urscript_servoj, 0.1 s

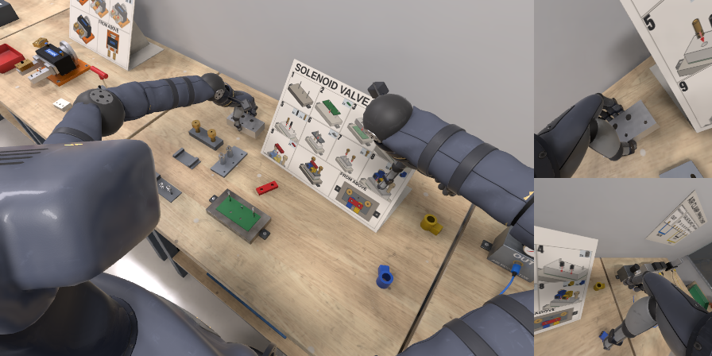R joints 113 42 -108 106 -106 102 -61, 544 -255 251, 0 0 -100, 50 -87 0, 96, tips 15 -12 123, 21 106 124, 4 106 125, -13 107 122, -28 104 102. L joints 86 27 -116 47 98 -32 14, 753 253 43, -1 0 -100, -98 18 1, 49, tips 17 -16 124, 21 -80 125, 4 -80 125, -12 -79 121, -28 -87 110. Torso joints 760. Base. Camera 62 -182 799, 54 28 -79, 43 -90 -3
servoj([1.9787, 0.7348, -1.8853, 1.8568, -1.8509, 1.7850, -1.0634]) # right
rq_move(0) # right
set_thumb([0.015, -0.012, 0.123]) # right
set_index([0.021, 0.106, 0.124]) # right
set_middle([0.004, 0.106, 0.125]) # right
set_ring([-0.013, 0.107, 0.122]) # right
set_little([-0.028, 0.104, 0.102]) # right
servoj([1.5060, 0.4634, -2.0235, 0.8200, 1.7157, -0.5546, 0.2385]) # left
rq_move(124) # left
set_thumb([0.017, -0.016, 0.124]) # left
set_index([0.021, -0.080, 0.125]) # left
set_middle([0.004, -0.080, 0.125]) # left
set_ring([-0.012, -0.079, 0.121]) # left
set_little([-0.028, -0.087, 0.110]) # left
set_torso([0.760])
set_base([0.000, 0.000, 0.0000])

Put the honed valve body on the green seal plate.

servoj([1.9775, 0.7365, -1.8863, 1.8594, -1.8527, 1.7837, -1.0617]) # right
servoj([1.5154, 0.5475, -1.9443, 0.9098, 1.7945, -0.5823, -0.0034]) # left
rq_move(163) # left
set_thumb([0.018, -0.044, 0.117]) # left
set_index([0.020, -0.064, 0.123]) # left
set_middle([0.004, -0.070, 0.123]) # left
set_ring([-0.012, -0.075, 0.121]) # left
set_little([-0.028, -0.089, 0.110]) # left
set_base([0.000, 0.000, 0.0005])
